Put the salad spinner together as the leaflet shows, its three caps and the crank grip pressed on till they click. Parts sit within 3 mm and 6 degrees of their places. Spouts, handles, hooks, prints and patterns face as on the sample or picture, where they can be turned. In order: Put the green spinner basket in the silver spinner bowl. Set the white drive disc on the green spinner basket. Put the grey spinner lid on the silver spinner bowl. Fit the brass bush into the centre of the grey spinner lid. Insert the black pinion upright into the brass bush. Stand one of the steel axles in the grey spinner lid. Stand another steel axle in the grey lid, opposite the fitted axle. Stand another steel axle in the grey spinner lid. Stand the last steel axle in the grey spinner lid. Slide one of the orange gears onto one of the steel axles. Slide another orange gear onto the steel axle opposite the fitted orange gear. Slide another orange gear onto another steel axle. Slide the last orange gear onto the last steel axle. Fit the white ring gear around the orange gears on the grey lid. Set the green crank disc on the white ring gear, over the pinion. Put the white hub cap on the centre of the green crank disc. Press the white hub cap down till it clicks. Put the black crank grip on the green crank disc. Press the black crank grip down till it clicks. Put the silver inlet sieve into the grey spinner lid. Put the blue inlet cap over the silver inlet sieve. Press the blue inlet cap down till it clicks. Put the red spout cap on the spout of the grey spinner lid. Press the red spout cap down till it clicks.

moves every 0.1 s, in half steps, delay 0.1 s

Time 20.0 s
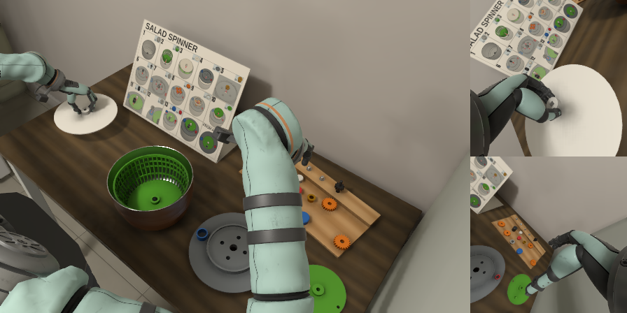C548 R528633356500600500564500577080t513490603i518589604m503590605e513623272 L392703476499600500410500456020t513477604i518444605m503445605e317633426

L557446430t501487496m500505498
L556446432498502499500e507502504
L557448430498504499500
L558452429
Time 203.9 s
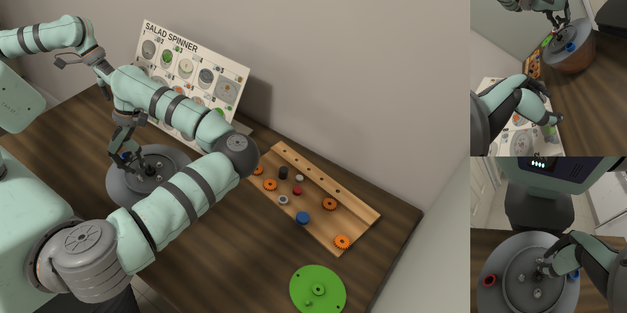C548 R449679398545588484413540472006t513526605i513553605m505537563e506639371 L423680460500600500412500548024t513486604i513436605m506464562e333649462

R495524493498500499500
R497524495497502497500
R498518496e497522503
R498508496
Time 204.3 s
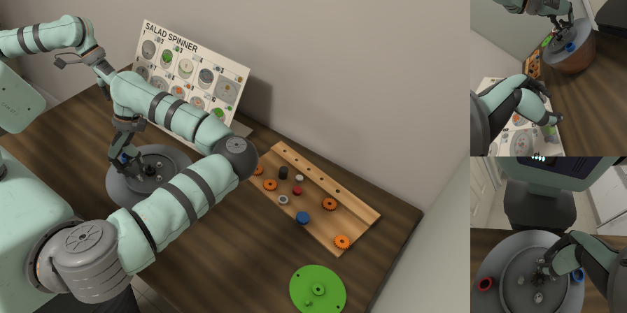C548 R448683397546587483413540471006t513526605i513553605m505537563e505642371 L423680460500600500412500548024t513486604i513436605m506464562e333649462

hold
hold
Rt500504500i500499500
Rt500506500i500497501
hold
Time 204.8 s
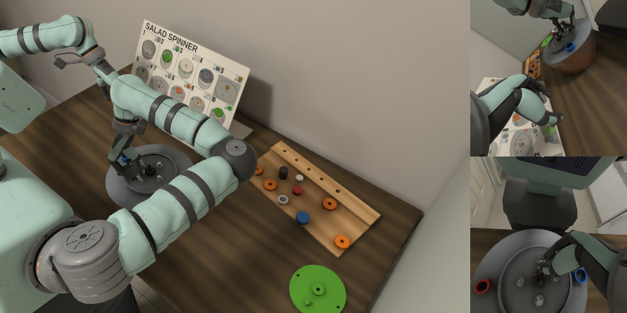C548 R448685397546587482413541472006t513526605i513553605m505537563e505644372 L423680460500600500412500548024t513486604i513436605m506464562e333649462

Ri501495500
Rt500499500i501493500
Rt500502499i501496499
Rt501506498i501495498m500500498
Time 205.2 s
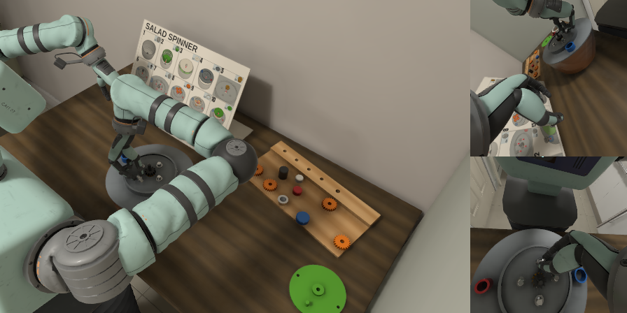C548 R448685397546587482413541472001t513530605i513550606m505537563e505644372 L423680460500600500412500548024t513486604i513436605m506464562e333649462

Ri501496497m500500497
Ri500497498
Rm500500497
hold
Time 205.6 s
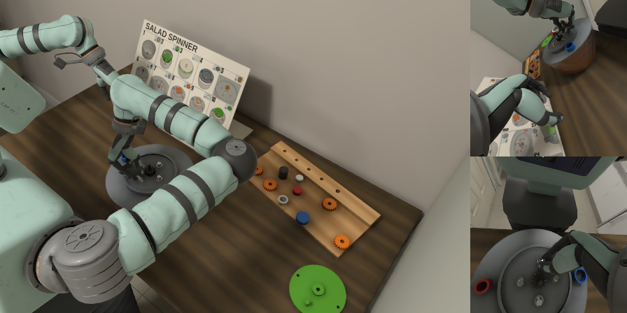C548 R448685397546587482413541472000t513530605i514548606m505537560e505644372 L423680460500600500412500548024t513486604i513436605m506464562e333649462

R500498497
hold
hold
R501496496505500507500
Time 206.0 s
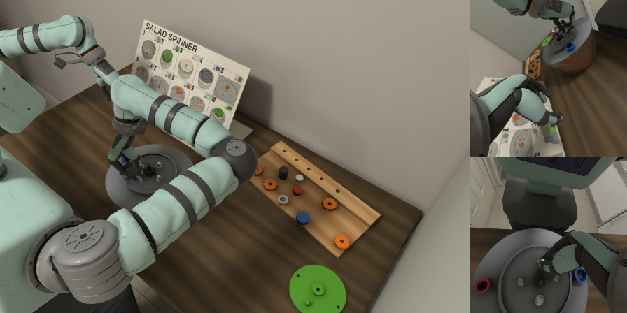C548 R448685397546587482413541472000t513531604i513549606m505537558e505644372 L423680460500600500412500548024t513486604i513436605m506464562e333649462

R502494494510500513500
R505494494514500517500
R505494494517500520500
R507494492516500521500
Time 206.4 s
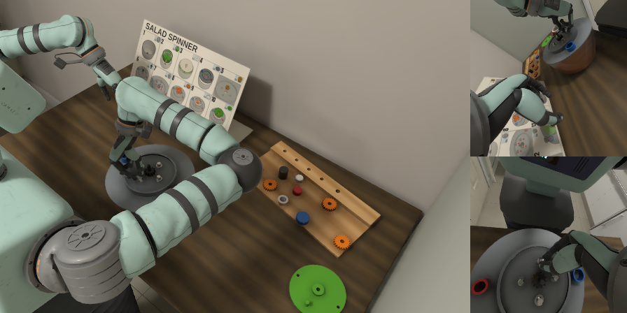C548 R448685397539591488410535474000t513531604i513549606m505537558e509647368 L423680460500600500412500548024t513486604i513436605m506464562e333649462

R507494492516500521500
R505494494516500521500
R505496494516500521500
R507496492516500521500e513550464
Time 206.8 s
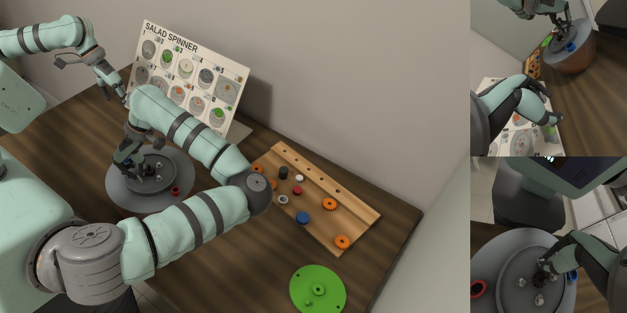C548 R449684397525597499406524478000t513531604i513549606m505537558e514656360 L423680460500600500412500548024t513486604i513436605m506464562e333649462

R507494492516500521500
R507496492514500520500
R505496491514500517500
R504498493513500516500
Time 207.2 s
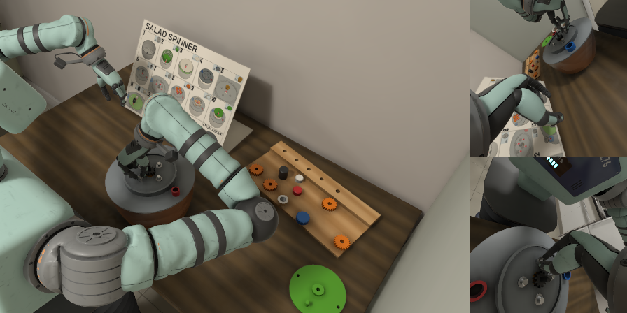C548 R450684396506599512402509480000t513531604i513549606m505537558e516666352 L423680460500600500412500548024t513486604i513436605m506464562e333649462

R502498494511500515500
R504498495508500509500
R503500497503500505500
hold
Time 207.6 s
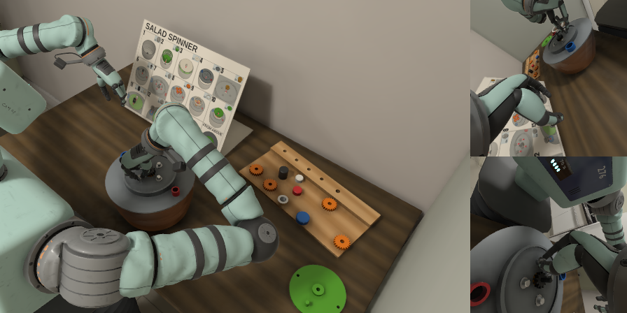C548 R450684395497598520402501480000t513531604i513549606m505537558e517672346 L423680460500600500412500548024t513486604i513436605m506464562e333649462

hold
R501500498499498507500
R503502500498498514500
R503504500
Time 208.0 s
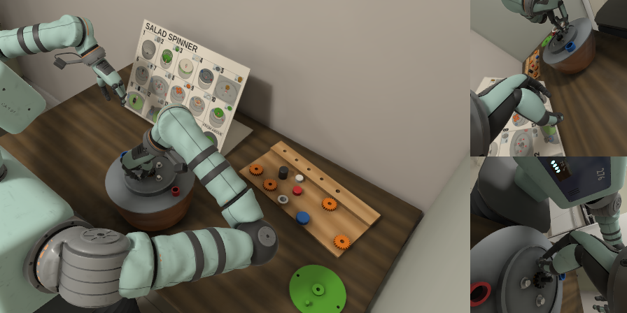C548 R450684396493598520402497480000t513531604i513549606m505537558e517674345 L423680460500600500412500548024t513486604i513436605m506464562e333649462

R500506497499498502500
Rt501503499i501494498m500500499
R500502497500500500500
hold
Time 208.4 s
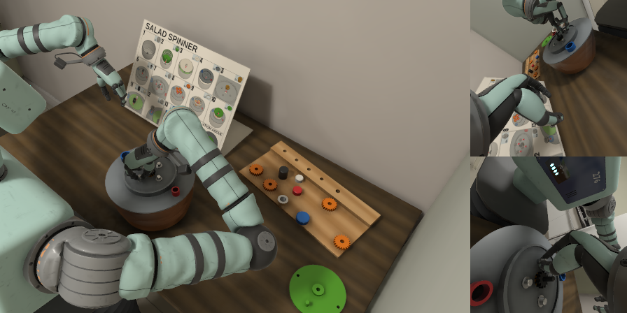C548 R450684396489597519403493479000t512531604i513549606m505537558e516675344 L423680460500600500412500548024t513486604i513436605m506464562e333649462

hold
R500504497t502508498i501491497
R500508497t502512496i502487495m500500498
R500510497
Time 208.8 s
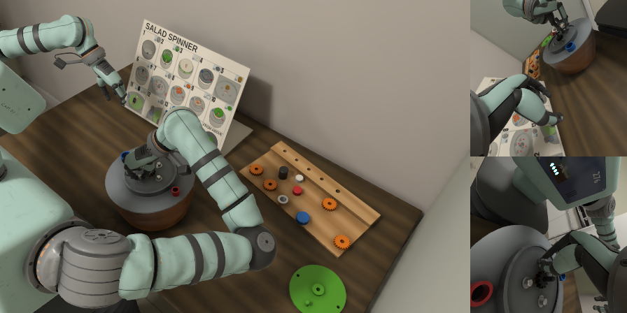C548 R450685396488597520403493479000t512531604i513549606m505537557e516676344 L423680460500600500412500548024t513486604i513436605m506464562e333649462

R500512497m500500498
R500512497t503512496m500500498
R500512497
hold
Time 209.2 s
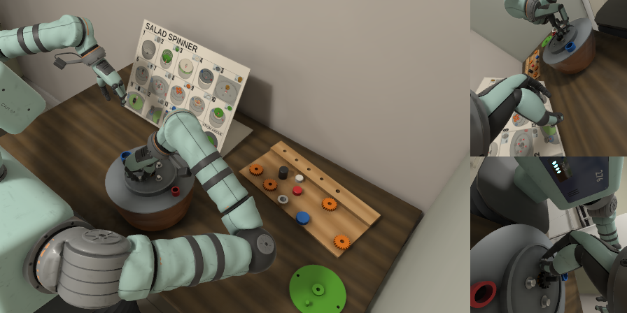C548 R450686395488597520403493479000t511532604i513548605m505537555e516677343 L423680460500600500412500548024t513486604i513436605m506464562e333649462

R500512500t502512496m500501498
hold
hold
R500510500t502509498i502490497
R500506500t501503499i501497499
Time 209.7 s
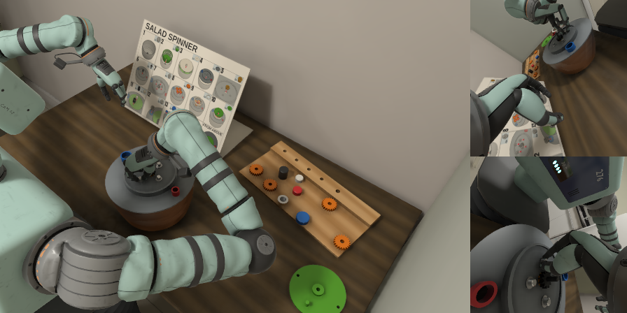C548 R450686395489597520402493479000t511532604i513549605m506538553e516677343 L423680460500600500412500548024t513486604i513436605m506464562e333649462

R498502499t500499500i500501500m500500501
R498500499t500498500
Rt500497500i500501500
Rt500497500i500501500
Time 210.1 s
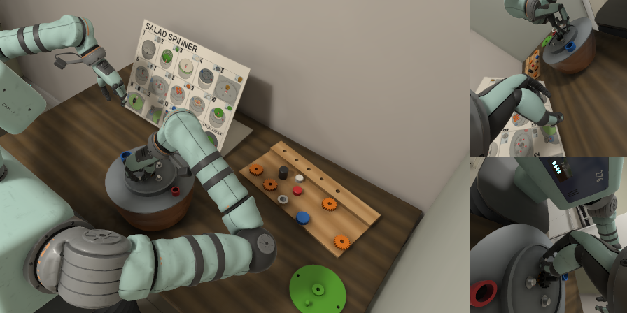C548 R450686396489597520403493479001t511531604i513551606m506538554e516677343 L423680460500600500412500548024t513486604i513436605m506464562e333649462

hold
Rt500497500i499502499
R500496497
R503474497500506500500e502490504
R513454498500512500500t501495501i500504500m500500501
R545456499501522498500t501490501i500509501m500498504
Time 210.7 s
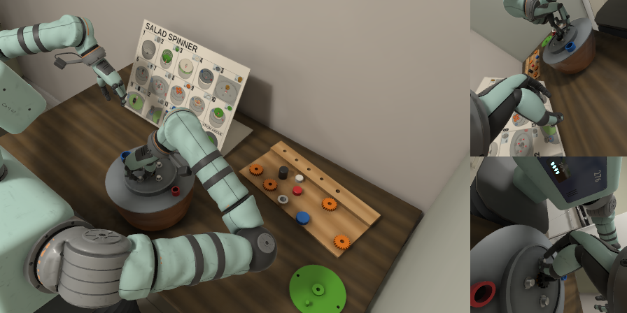C548 R451684396489597520402493481005t511528603i513553605m506538554e516676343 L423680460500600500412500548024t513486604i513436605m506464562e333649462

R577468500501530498500t501485501i500513501m500499504
R592478500501534498500t501485500i500513500m500499506
R599484501501534498500t501490500m500500505
R599492501501532498500
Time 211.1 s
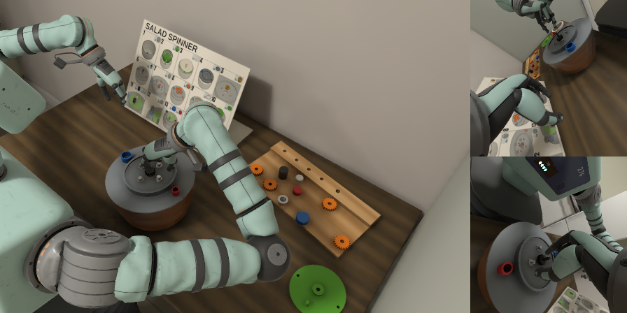C548 R465677396494597522400494501024t512514604i513565606m506537558e522669333 L423680460500600500412500548024t513486604i513436605m506464562e333649462

R595500503501530498500e506500450
R592510503500532497500m500500501e501506456
R591516502500534497500e500506457
R591522502501536496500e499510462
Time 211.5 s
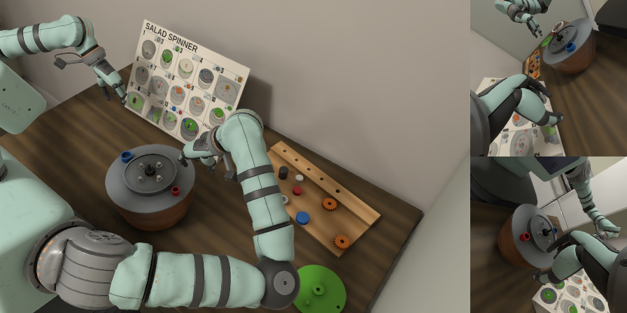C548 R487677397500597523404494526031t513509604i513569605m506537562e524668321 L423680460500600500412500548024t513486604i513436605m506464562e333649462

R592528503501536496500
R594532504500534497500
R594534504500534497500
R592534503501534496500
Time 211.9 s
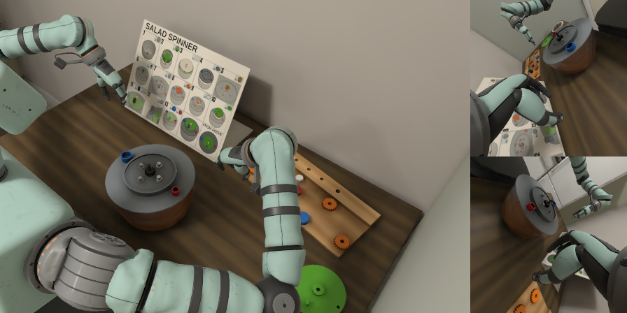C548 R509683398508597522414495550031t513509604i513569605m506536562e523670313 L423680460500600500412500548024t513486604i513436605m506464562e333649462

R592532503500534494500
R594532504498534496500
R593534506500534497500
R591534504500536497500
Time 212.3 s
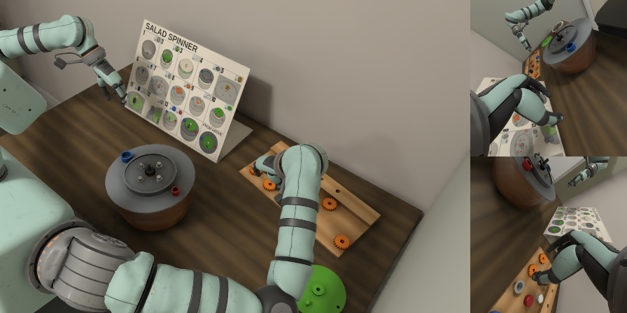C548 R530691399515597519429497571031t513509604i513569605m506536562e522672310 L423680460500600500412500548024t513486604i513436605m506464562e333649462

R592534503500536494500e495518522
R593534506500534494500
R593532506500534497500
R593532506498534496500
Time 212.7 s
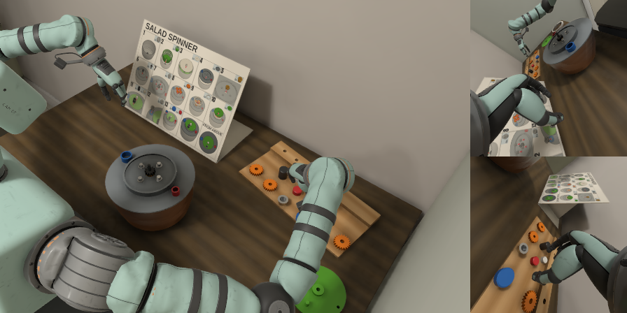C548 R552699400520597514451498587031t513509604i513569605m506536562e521675314 L423680460500600500412500548024t513486604i513436605m506464562e333649462

R587534506498534496500
R564540505498530496500
R539540504500524497500
R517524502500514497500
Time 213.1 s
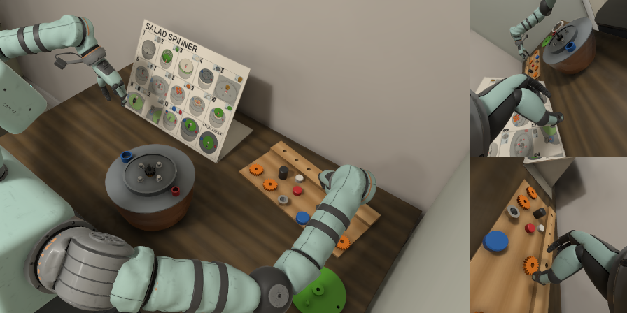C548 R570707400524597507473500596031t513509604i513569605m506536562e521676321 L423680460500600500412500548024t513486604i513436605m506464562e333649462

hold
hold
hold
hold
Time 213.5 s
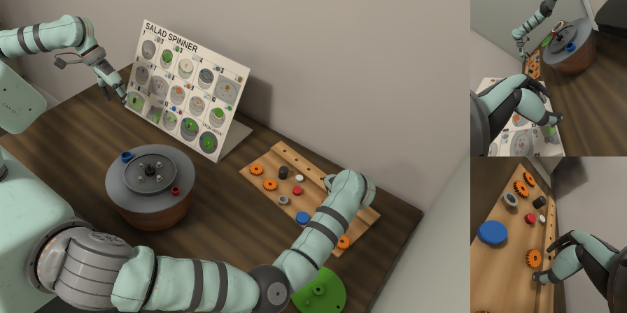C548 R573710400525597505479500598031t513509604i513569605m506536562e521677322 L423680460500600500412500548024t513486604i513436605m506464562e333649462

hold
hold
R496496499
hold
hold
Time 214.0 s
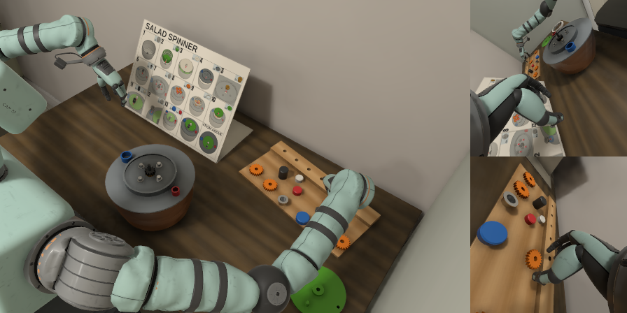C548 R573710401525597505479500598031t513509604i513569605m506536562e521677322 L423680460500600500412500548024t513486604i513436605m506464562e333649462

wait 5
R496514507
R494530513
R495532509
R497524503
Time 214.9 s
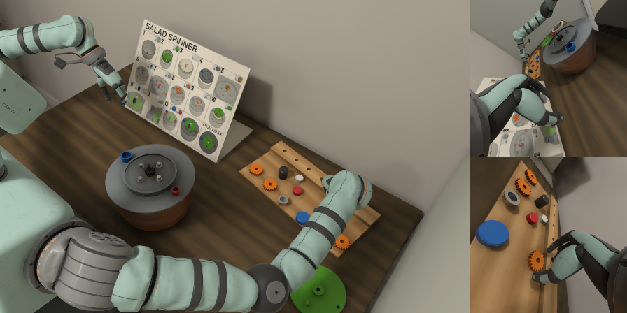C548 R572713402525597505479500598031t513509604i513569605m506536562e520678324 L423680460500600500412500548024t513486604i513436605m506464562e333649462

R498512499
hold
hold
Rt500503500i500497500
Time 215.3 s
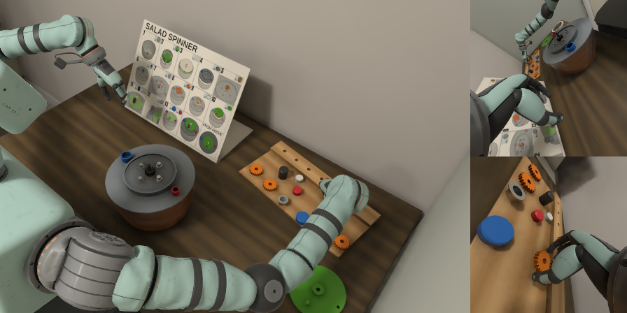C548 R572718403525597505479500598031t513509604i513569605m506536562e519680325 L423680460500600500412500548024t513486604i513436605m506464562e333649462

Rt500505500i500495500
Rt500505500i500495500
Rt500505500i500495500
Rt500504500i500495500
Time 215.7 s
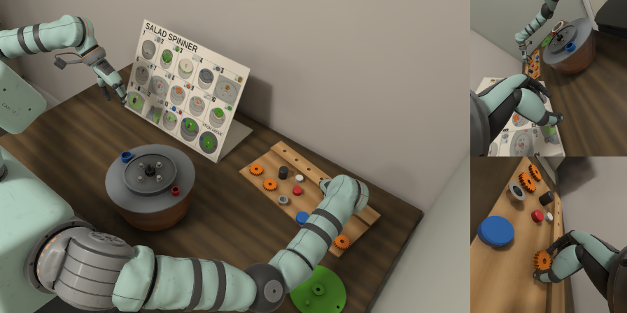C548 R572718403525597505479500598026t512512604i513566605m506536562e519680325 L423680460500600500412500548024t513486604i513436605m506464562e333649462

Rt500504500i500495500
Rt500504500i500495500
Rt501502500i501498500
Rt501506499i501494499m500500499
Rt501510498i501490498m500500497
Rt501510498
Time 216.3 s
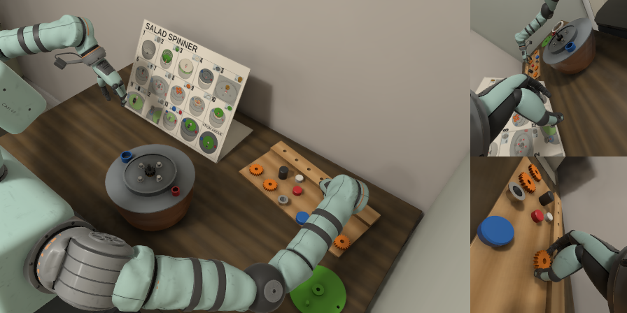C548 R572718403525597505479500598021t512516604i513562605m506536562e519680325 L423680460500600500412500548024t513486604i513436605m506464562e333649462

Rt501511498i501488498m500500497
Rt500509498i501490498m500500497
Rt500506499i501493499
Rt500504499i501495499m500500497
R497494497
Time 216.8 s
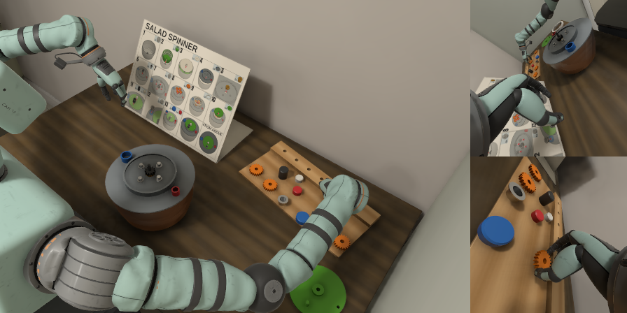C548 R572718403525597505479500598020t512516604i512561605m506537558e519680325 L423680460500600500412500548024t513486604i513436605m506464562e333649462

R491476498500494500500
R481454497500486500500t501506500
R453450496501478498500
R424458493500470500500m500500501
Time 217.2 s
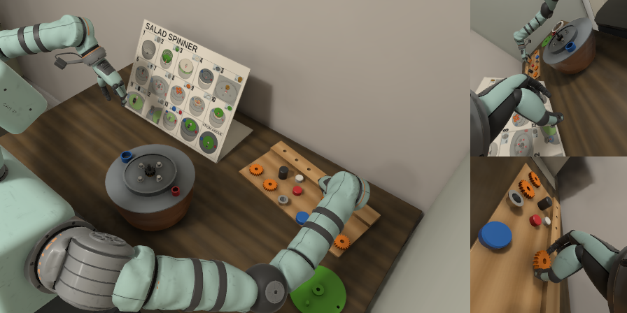C548 R570713403525597507474500597021t512515604i513561605m506537555e520678323 L423680460500600500412500548024t513486604i513436605m506464562e333649462

R407462491500466500500t500508499i500493499m500501500
R403464493502464501500i501492499
R403464493500464503500t500510498i501491498m500501498
R403464493500466503500t501511498i502490498
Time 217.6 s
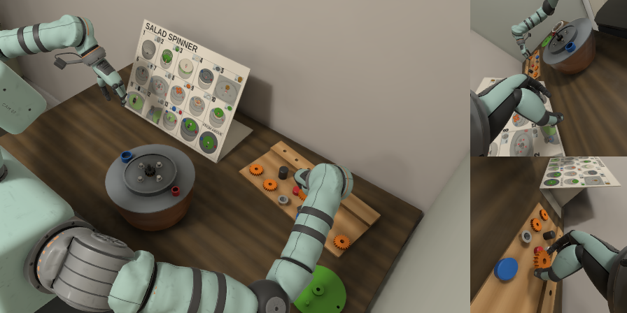C548 R552705402524596513451500587021t512516605i512561605m506537555e520679315 L423680460500600500412500548024t513486604i513436605m506464562e333649462

R404464492499466502500t501512498i501489498m500500498
R403464493499464502500t501511498
R403464493500464503500
R405464495500466503500
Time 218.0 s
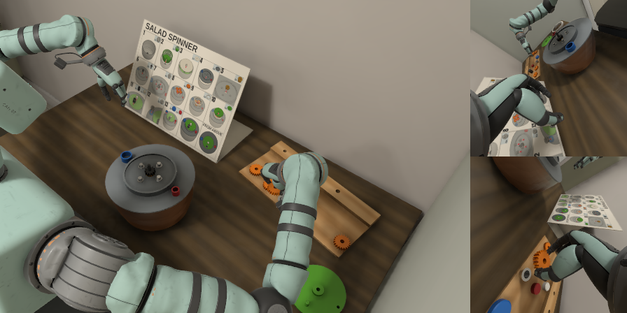C548 R530698401520596518430501572020t512516604i513561605m506538553e521677311 L423680460500600500412500548024t513486604i513436605m506464562e333649462

R405464495500466503500
R403464493499464502500
R403464493499464502500
R405464495500466503500e504494532
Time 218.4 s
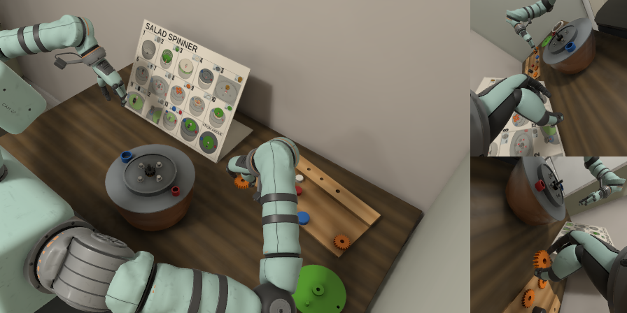C548 R509690399514596522414501551020t512516604i512561605m506538553e522673313 L423680460500600500412500548024t513486604i513436605m506464562e333649462

R403464493500466503500e503496539
R403462493500464503500e503490545
R405462495500464503500e501486551
R405462495500466503500e497484558
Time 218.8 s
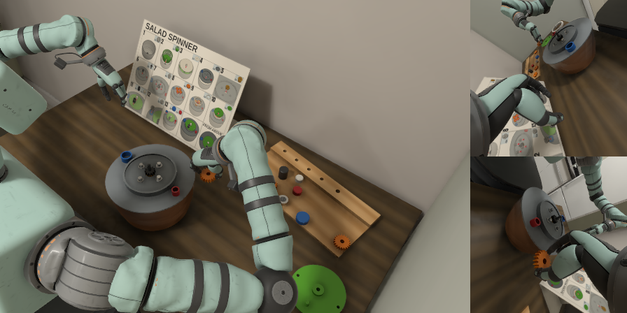C548 R488683398508596525404501527020t512516604i512561605m506538553e523671320 L423680460500600500412500548024t513486604i513436605m506464562e333649462

R403464493499466502500e496486566
R406468493500466500500
R427486496502468501500
R453504496500474503500
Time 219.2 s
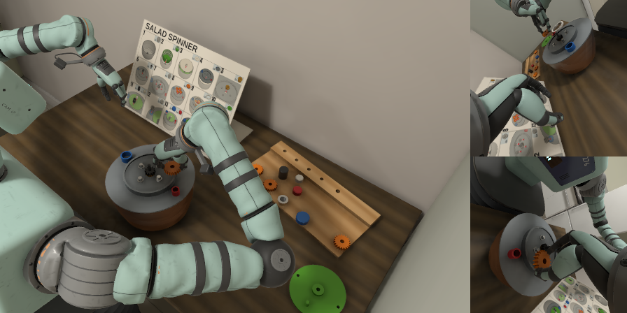C548 R470677397502597526400501505020t512516604i512561605m506538553e522667334 L423680460500600500412500548024t513486604i513436605m506464562e333649462

R474506496500484503500t500509498i501490498
Rt500506499i501494499
Rt500505499i501495499m500500501
Rm500500502
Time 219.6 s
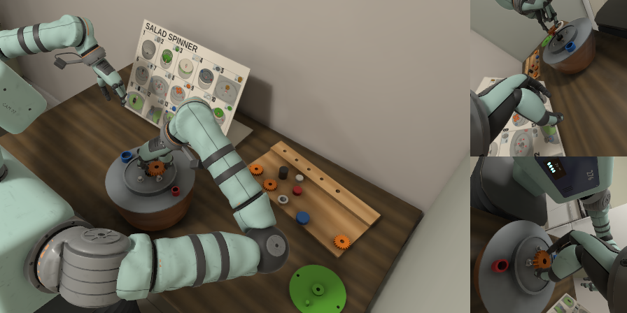C548 R460677397497597526401500489020t512516604i512561605m506538553e521668339 L423680460500600500412500548024t513486604i513436605m506464562e333649462

hold
Rm500500502
R501498498
R503498497
hold
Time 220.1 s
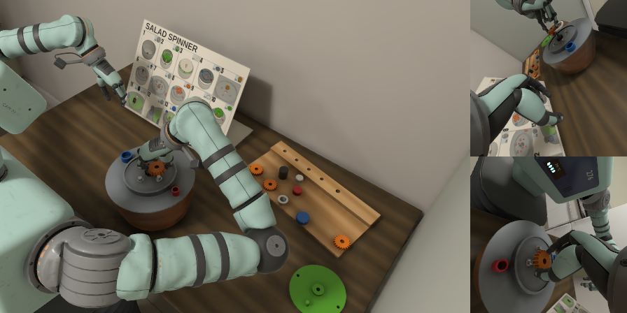C548 R461677397497596526401500489021t512516604i513561605m506537556e521669339 L423680460500600500412500548024t513486604i513436605m506464562e333649462

hold
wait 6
R500500497
R498504496
R497508497
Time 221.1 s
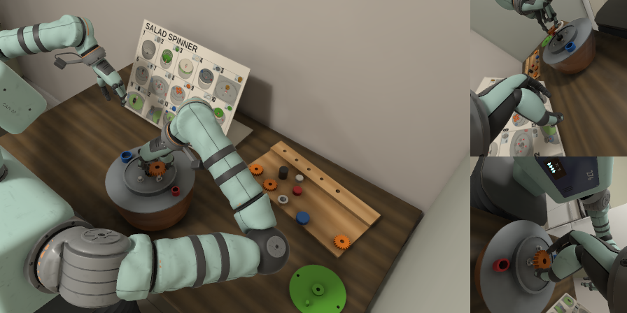C548 R461677397497596526401500489021t512516604i513561605m506537556e521669338 L423680460500600500412500548024t513486604i513436605m506464562e333649462

R498508499
R500508497
R500508497
R500508497
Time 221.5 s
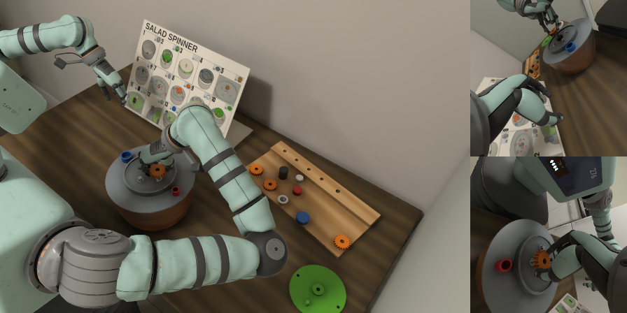C548 R461680397497596526401500489021t512516604i513561605m506537556e520671338 L423680460500600500412500548024t513486604i513436605m506464562e333649462

R500508497
R497508497
R497506497
R500506497
